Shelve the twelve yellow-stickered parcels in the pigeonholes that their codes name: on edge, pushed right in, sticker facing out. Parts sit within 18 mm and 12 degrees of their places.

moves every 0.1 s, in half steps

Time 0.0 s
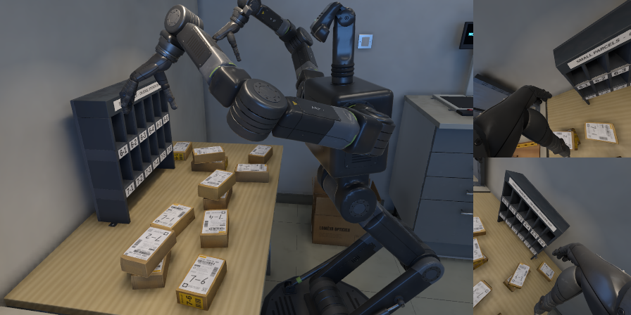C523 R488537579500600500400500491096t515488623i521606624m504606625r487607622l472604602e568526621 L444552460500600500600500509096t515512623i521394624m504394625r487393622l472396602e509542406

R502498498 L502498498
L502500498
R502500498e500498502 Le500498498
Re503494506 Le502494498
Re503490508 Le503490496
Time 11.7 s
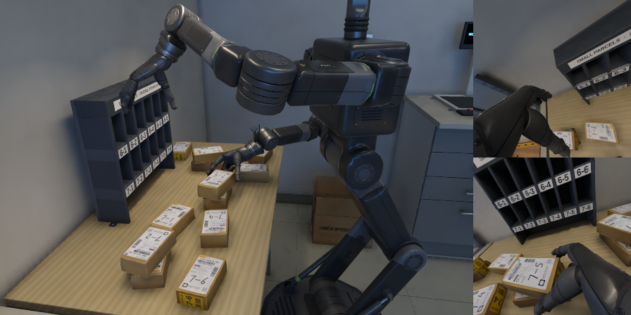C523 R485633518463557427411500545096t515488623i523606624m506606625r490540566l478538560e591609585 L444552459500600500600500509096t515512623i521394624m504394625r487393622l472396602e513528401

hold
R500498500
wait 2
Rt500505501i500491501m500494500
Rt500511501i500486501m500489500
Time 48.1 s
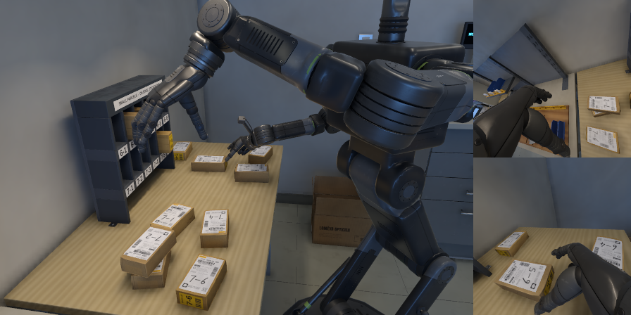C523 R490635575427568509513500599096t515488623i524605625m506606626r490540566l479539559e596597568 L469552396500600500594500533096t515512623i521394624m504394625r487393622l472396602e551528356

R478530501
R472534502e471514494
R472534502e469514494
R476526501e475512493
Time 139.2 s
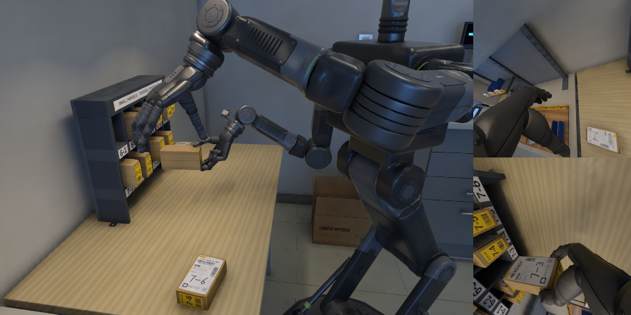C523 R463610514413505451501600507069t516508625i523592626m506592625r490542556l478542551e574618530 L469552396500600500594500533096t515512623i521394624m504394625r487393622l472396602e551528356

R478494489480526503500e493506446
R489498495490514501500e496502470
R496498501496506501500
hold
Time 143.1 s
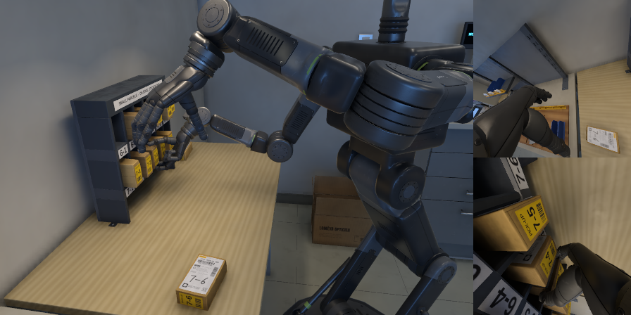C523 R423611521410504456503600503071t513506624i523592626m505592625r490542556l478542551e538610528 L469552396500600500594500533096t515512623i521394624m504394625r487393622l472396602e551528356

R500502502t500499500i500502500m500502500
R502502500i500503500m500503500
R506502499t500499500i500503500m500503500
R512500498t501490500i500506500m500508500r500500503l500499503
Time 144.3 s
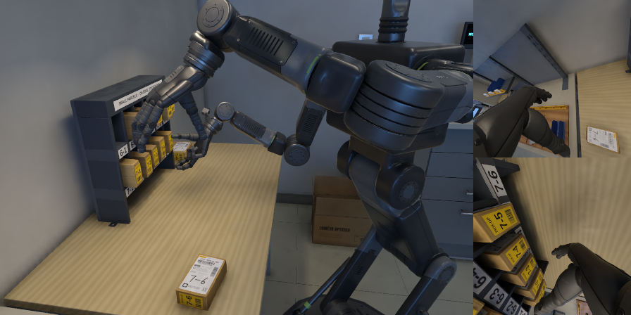C523 R447607517417508445505600507096t515487623i524605624m506606625r490540565l478540558e555615533 L469552396500600500594500533096t515512623i521394624m504394625r487393622l472396602e551528356

R543480486515440488500
R532482484515434488500
R528482482517430490500l500499501
R525482479517430492500e443446570
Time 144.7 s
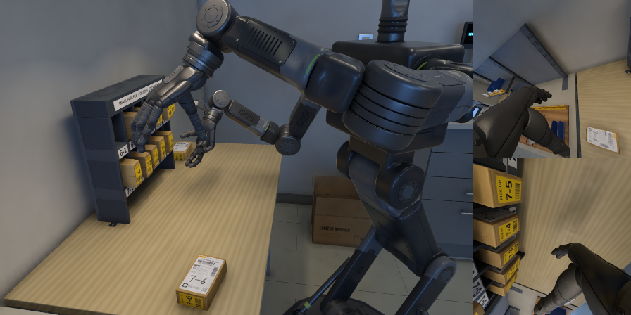C523 R456605512449521416507598520096t515487623i524605624m506606625r490540566l479539559e547608546 L469552396500600500594500533096t515512623i521394624m504394625r487393622l472396602e551528356

R525480475519430493500e443430586
R525482473519432493500e443416588
R524484471520432495500e439410573
R522486467520432497500e434408551
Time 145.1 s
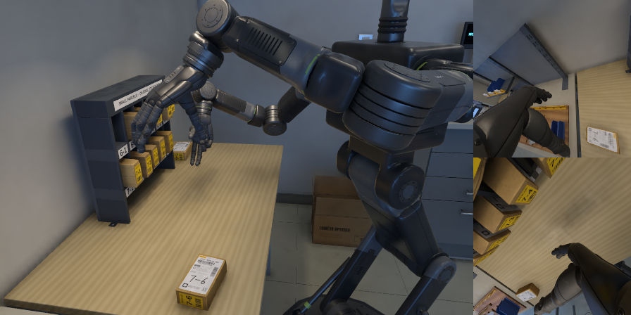C523 R462602506495535406498594535096t515487623i524605624m506606625r490540566l478539560e535592562 L469552396500600500594500533096t515512623i521394624m504394625r487393622l472396602e551528356

R519486463520432499500e431414529
R517484461521434503500e430422507
R517484459521434505500e432432491
R519486457519434506500e434440476
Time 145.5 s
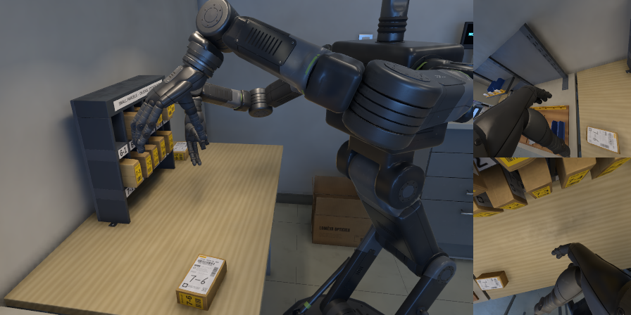C523 R467600499537548420478588542096t515487623i524605624m506606625r490540566l478539560e521576565 L469552396500600500594500533096t515512623i521394624m504394625r487393622l472396602e551528356

R518488455519432508500e437444468
R518490451519432510500e440446461
R518490449517432510500e444444457
R518490449516434512500e450448454
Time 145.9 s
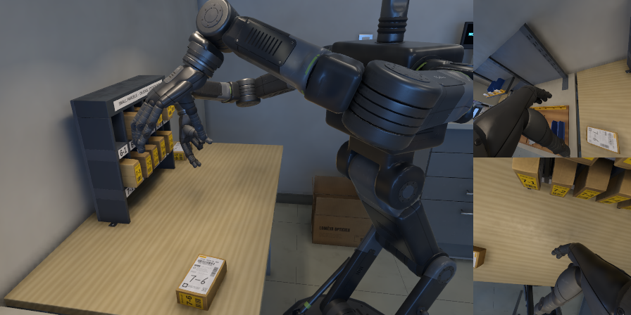C523 R471599491565559453453581536096t515487623i524605624m506606625r490540566l478539560e509565558 L469552396500600500594500533096t515512623i521394624m504394625r487393622l472396602e551528356

R518490449514434514500e456448453
R518494449512432517500e459452451
R518492449512432517500e465456450
R519494447510434517500e471472447
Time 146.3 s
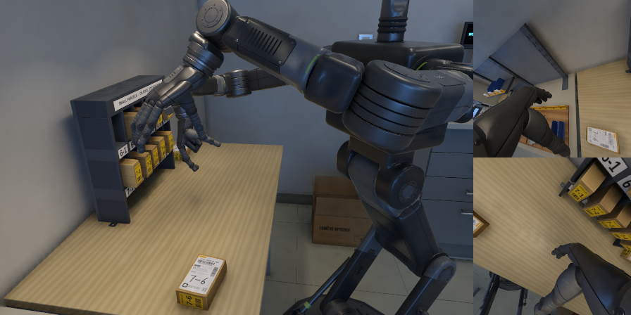C523 R475598482572569493432572515096t515487623i524605624m506606625r490540566l478539560e500555548 L469552396500600500594500533096t515512623i521394624m504394625r487393622l472396602e551528356

R517494447508434517500e475480445
R518496449507434519500
R518494449503434520500
R520496451501434520500
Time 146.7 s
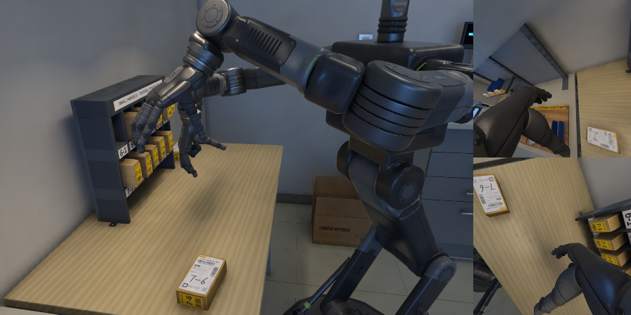C523 R477598473556578528423562483096t515487623i524605624m506606625r490540566l478539560e496552538 L469552396500600500594500533096t515512623i521394624m504394625r487393622l472396602e551528356

R518498453500434518500
R518500453498434518500
R516500454496432519500
R516500454494432519500
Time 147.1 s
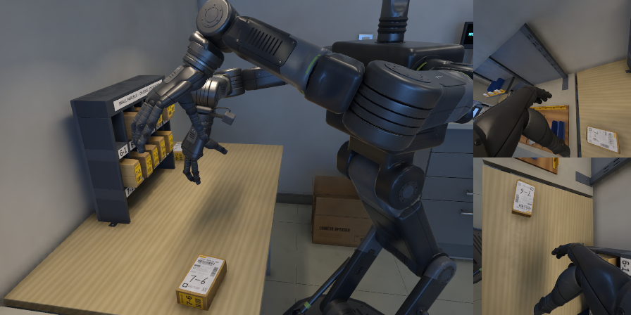C523 R479598464527584548433552447096t515487623i524605624m506606625r490540566l478539560e495551531 L469552396500600500594500533096t515512623i521394624m504394625r487393622l472396602e551528356

R514502456492434519500
R515504458490434517500
R515506460490434515500
R513506462488434514500
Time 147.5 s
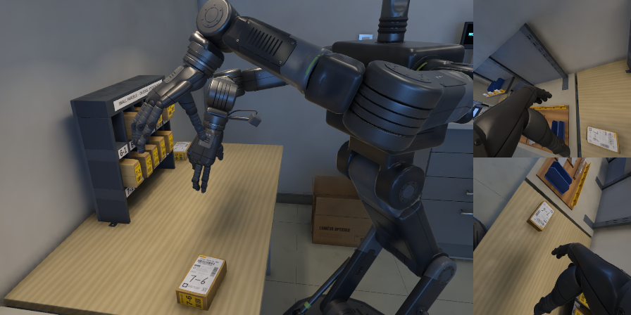C523 R480599455492588548460541418096t515487623i524605624m506606625r490540566l478539560e494552530 L469552396500600500594500533096t515512623i521394624m504394625r487393622l472396602e551528356

R511508462486432514500
R509508464483434512500
R509510464483434510500
R508512467483432508500
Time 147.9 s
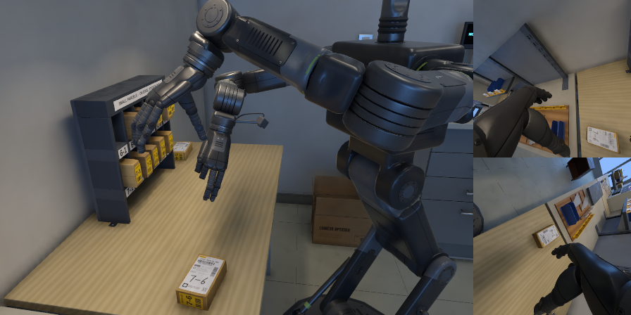C523 R481602446466590527501529404096t515487623i524605624m506606625r490540566l478539560e496555533 L469552396500600500594500533096t515512623i521394624m504394625r487393622l472396602e551528356

R504514467483432508500
R504516467481434507500
R502518469480434505500
R500520472480432503500
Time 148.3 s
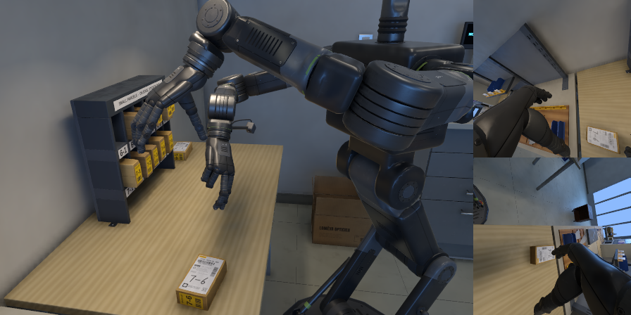C523 R481605438456590496544518412096t515487623i524605624m506606625r490540566l478539560e497558536 L469552396500600500594500533096t515512623i521394624m504394625r487393622l472396602e551528356

R498520470480432501500
R498524470480432499500
R496528470481432496500
R496538468483438496500
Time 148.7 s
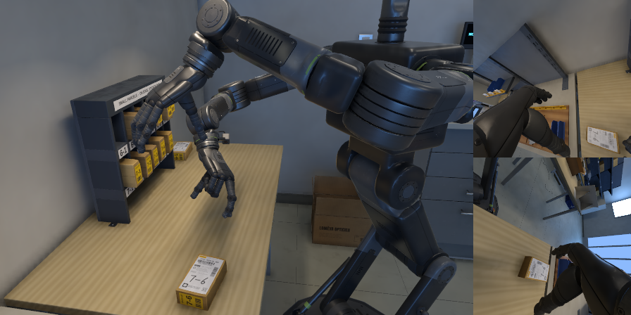C523 R481611431466587465580507441096t515487623i524605624m506606625r490540566l478539560e498564533 L469552396500600500594500533096t515512623i521394624m504394625r487393622l472396602e551528356

R495550462485446496500
R497570460488462498500
R497586462492476499500
R499582474e513530446
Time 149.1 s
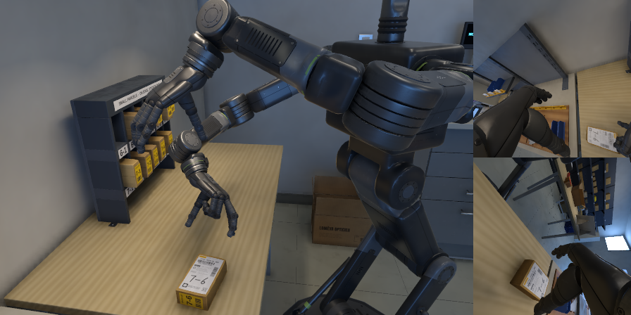C523 R480624422482584449594500466096t515487623i524605624m506606625r490540566l478539560e501573519 L469552396500600500594500533096t515512623i521394624m504394625r487393622l472396602e551528356

R500566484500496502500
R499538494
R502518500
hold
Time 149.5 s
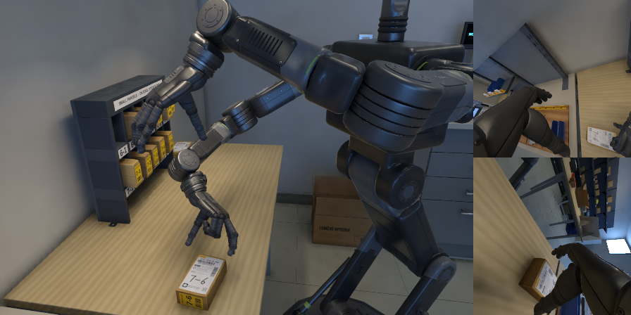C523 R480634420482584449595501468096t515487623i524605624m506606625r490540566l478539560e502577514 L469552396500600500594500533096t515512623i521394624m504394625r487393622l472396602e551527356

R502498500
hold
hold
hold
hold
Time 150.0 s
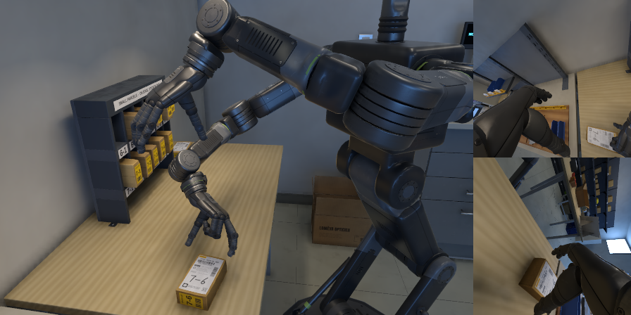C523 R480634420482584449595501468096t515487623i524605624m506606625r490540566l478539560e503577513 L469552396500600500594500533096t515512623i521394624m504394625r487393622l472396602e551527356

R501506496
R500516488498500498500
R499530478
R497538474
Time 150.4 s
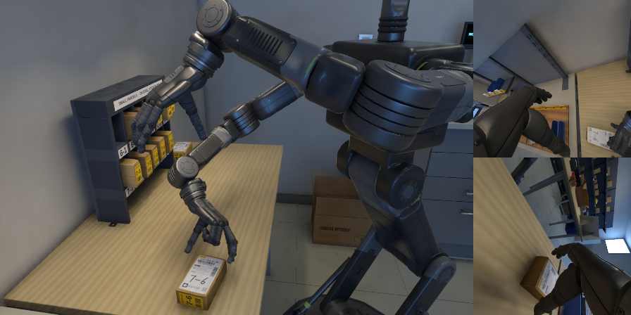C523 R479639416483584448595500468096t515487623i524605624m506606625r490540566l478539560e504578509 L469552396500600500594500533096t515512623i521394624m504394625r487393622l472396602e551527356

R497538476
R496532482
R499518490
R499506496
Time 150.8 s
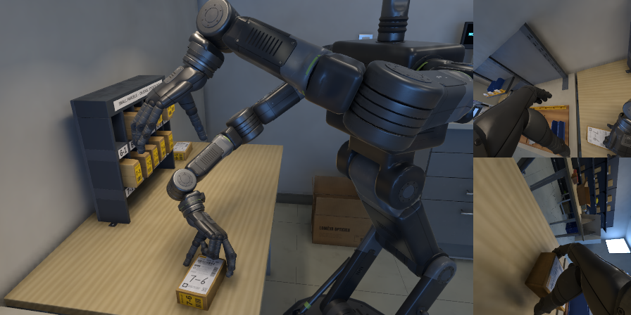C523 R479645413483584448595500468096t515487623i524605624m506606625r490540566l478539560e506580501 L469552395500600500594500533096t515512623i521394624m504394625r487393622l472396602e551527356

R500500500
hold
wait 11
Rt500510501i500491501m500495500
Rt500515501i500486501m500490500
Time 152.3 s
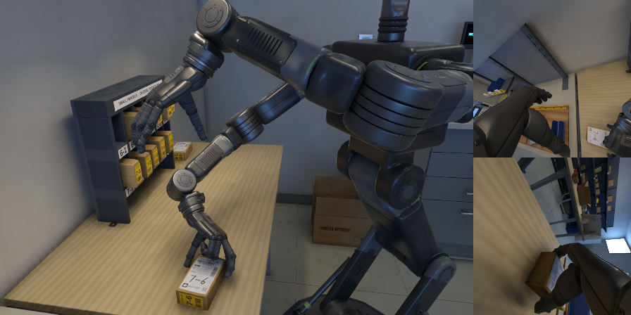C523 R478645413483584448595500468093t515493624i524600625m506603625r490540566l478539560e506580501 L469552396500600500594500533096t515512623i521394624m504394625r487393622l472396602e551527356

Rt500516501i500485501m500488500
Rt500514500i500487500m500488500
Rt500501500i500501500m500488500
Rt500504500i500498500m500499500
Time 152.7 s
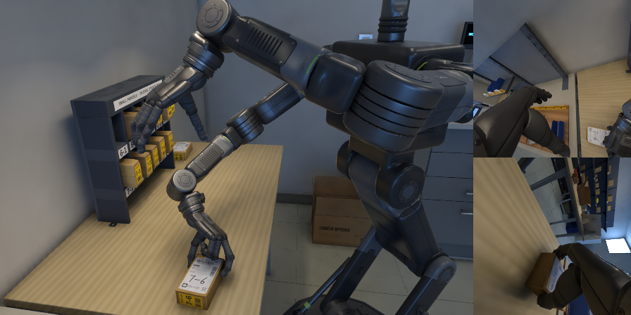C523 R478645413483584448595500468077t515500624i524592625m506592625r490540566l478539560e506580501 L469552396500600500594500533096t515512623i521394624m504394625r487393622l472396602e551527356

Rt500514501i499494501m500498500r500500498l500501499
Rt500524500i499490501m500494500r500500497l501500497
R502494502t501527499i499488501m500490500r500500497l501501497
R503484504t501524499i499487500m500489499r500500497
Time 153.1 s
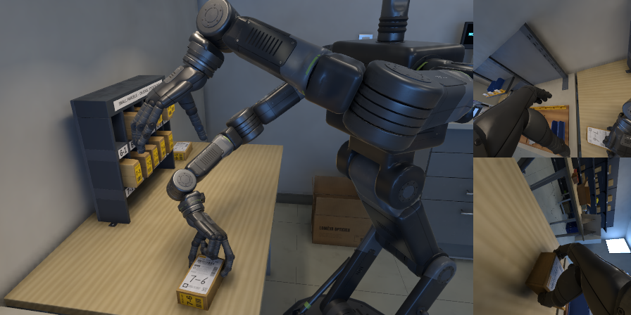C523 R478645413483584448595500468073t515504624i524593625m506593626r490540563l479540557e506580501 L469552396500600500594500533096t515512623i521394624m504394625r487393622l472396602e551527356

R503474504500508500500i499486500r500500497l501500498
R505468507500522500500r500500497l500500498
R512468513500538500500r500500497l500500498e488498574
R517472520500550502500
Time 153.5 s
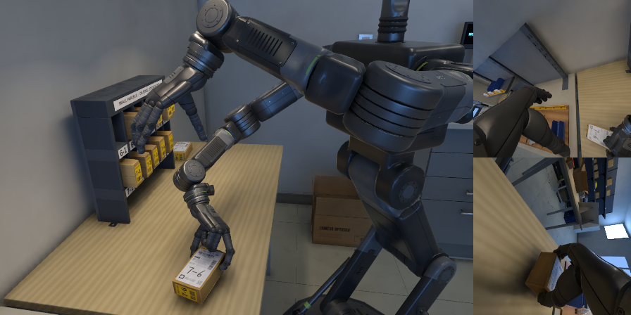C523 R479639414473584454587500450073t515504625i524592625m506593625r490540560l479540554e504580510 L469552395500600500594500533096t515512623i521394624m504394625r487393622l472396602e551528356

R519478522498558502500r500501497l500501498
R521482523498560500500
R523488521498558498500e511508555
R523490519498556498500r500501499l500501498e522526542
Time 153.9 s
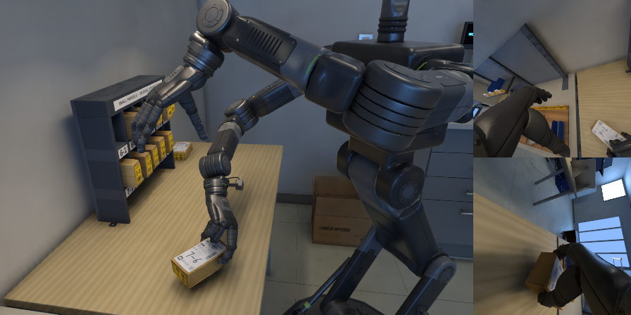C523 R482637420456584468559501419073t515504625i524592625m506592625r490541557l478541552e504579525 L469552396500600500594500533096t515512623i521394624m504394625r487393622l472396602e551527356

R521492519498556498500e532542530
R519492520498558500500
R519492522500564500500r499501499
R519494524500568502500
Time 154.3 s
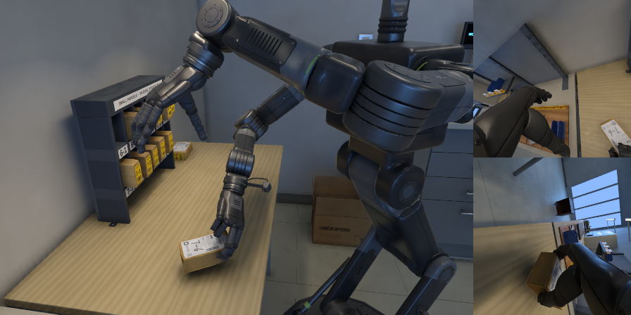C523 R486636425448584489521500402073t515504625i524592625m506592625r490542556l478542551e513589530 L469552396500600500594500533096t515512623i521394624m504394625r487393622l472396602e551528356

R516494526500568502500
R516496526500568502500
R515498524500568502500
R517500524500568502500
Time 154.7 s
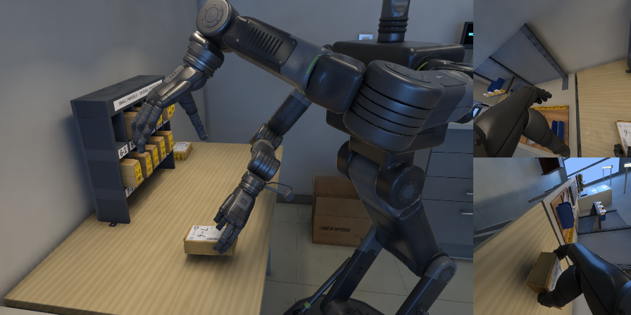C523 R489636431448584514474499404073t515504625i524592625m506592625r490542556l478542551e525602526 L469552396500600500594500533096t515512623i521394624m504394625r487393622l472396602e551528356

R517500524502568500500
R517502524502568500500e539528446
R515502524502566502500e527516446
R516506526502566502500e527514446
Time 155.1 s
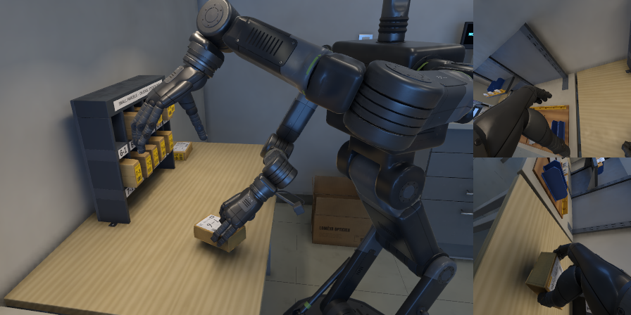C523 R492636437460584536432499427073t515504625i524592625m506592625r490542556l478542551e534608516 L469552396500600500594500533096t515512623i521394624m504394625r487393622l472396602e551528356

R514506526502566500500
R513510524502564500500
R511514521502562500500
R508520515502550500500e534506449
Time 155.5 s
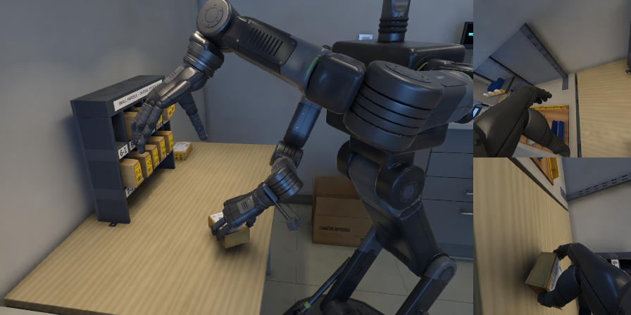C523 R495639442480584550407500464073t515504625i524592625m506592625r490542556l478542551e541611505 L469552396500600500594500533096t515512623i521394624m504394625r487393622l472396602e551528356

R505526509502534500500
R505524505502518500500
R503518504
R500512502
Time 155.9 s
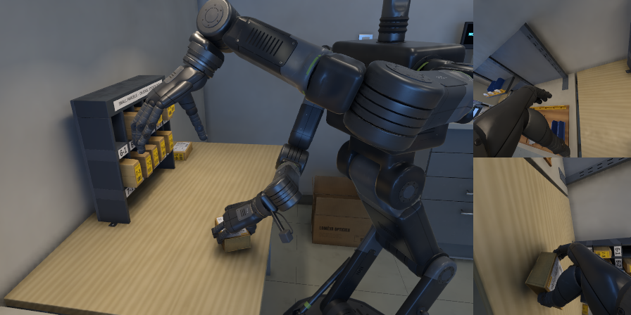C523 R496644443487584553403500475073t515504625i524592625m506592625r490542556l478542551e545611500 L469552395500600500594500533096t515512623i521394624m504394625r487393622l472396602e551528356

hold
hold
R502498502t500522499i500488501r500501500
Rt500511500i500494501m500495500
R501500504t500499500i499500500m500500501r500499500
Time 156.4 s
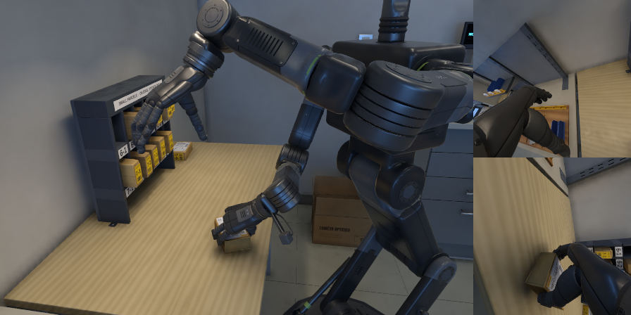C523 R496645443487584553403500475074t515503624i524593625m506593625r490543556l478542551e545611500 L469552395500600500594500533096t515512623i521394624m504394625r487393622l472396602e551528356

R501500506i499501500m500501500r500499500
R501500506t500499500i500501500m500501500
R501498506t500499500i500502500m500502499
R499498506t500498500i500503500m500503500
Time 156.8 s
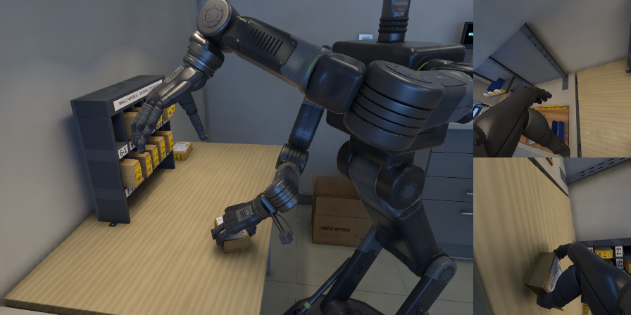C523 R496645443486584553403500475079t516500624i524595625m506595625r490542556l478542551e545612500 L469552395500600500594500533096t515512623i521394624m504394625r487393622l472396602e551528356

R499494510t499491500i500508500m500508500r500498502l500499501
R498490514496500501500t500487498i500508499m500511500r500499506l501498505
R495482525485500496500t500490498i500506499r500499506l500499504
R493478535473500491500i500504499l500499503
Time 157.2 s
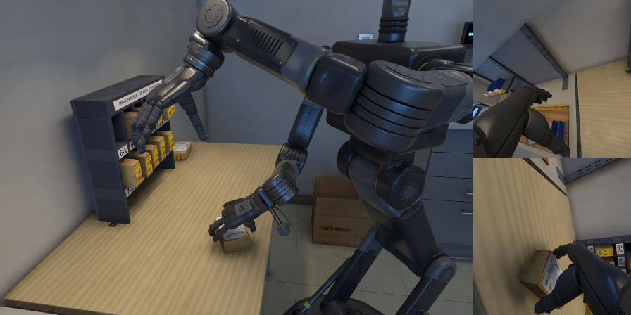C523 R495643447488587547403500475096t515488623i524604625m506606625r490540562l478540555e545612504 L469552395500600500594500533096t515512623i521394624m504394625r487393622l472396602e551528356

R491478541456500488500t500499500m500501500r500500502l500500502
R492482543442500485500r500500502
R492486545433500484500r500500502l501500502e532510603
R490490544431502485500r500500502e536502606
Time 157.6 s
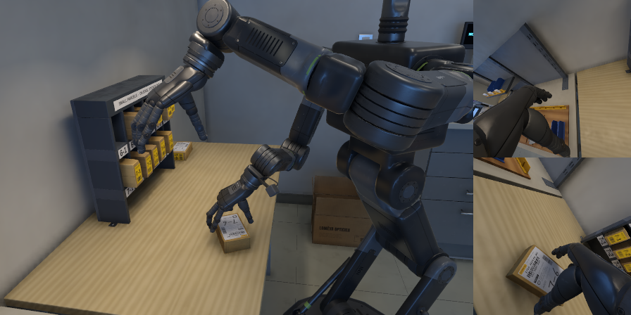C523 R493640454498600508403500475096t515488623i524606624m506607625r490540564l478540557e550615522 L469552396500600500594500533096t515512623i521394624m504394625r487393622l472396602e551528356

R490496544431500483500r500500502l500500502
R491502541431500483500l500500502
R493508541431500483500
R493512539429500481500
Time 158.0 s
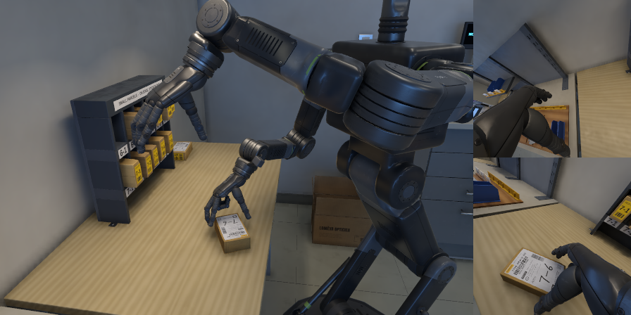C523 R491641460510591461403500475096t515488623i524606624m506607625r490540566l478539559e559613543 L469552396500600500594500533096t515512623i521394624m504394625r487393622l472396602e551528356

R494518535429500481500
R494522529431500483500e503458584
R497522521442500487500e479454573
R496518515456502490500
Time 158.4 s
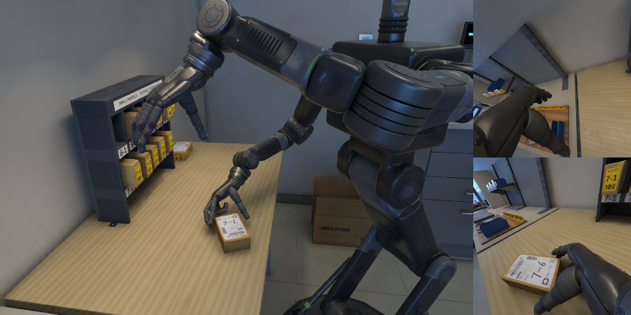C523 R491644464519564426403499474096t515488623i524606624m506607625r490540566l478540559e560605560 L469552396500600500594500533096t515512623i521394624m504394625r487393622l472396602e551528356

R497512508475502493500
R498504502487502496500
R502500498
R504498497
